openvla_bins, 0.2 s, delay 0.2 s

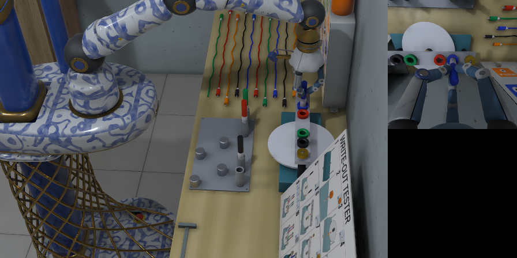R 307 -110 1720, 6 71 70, 59 -59 55, 10, tips 0 -11 146, 13 7 145, -11 7 145. Base. Camera 1302, -7 -73 -68

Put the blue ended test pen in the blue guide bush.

129 132 132 128 128 128 0 128 128 128 128 128 128 128 128 128 128 128 128
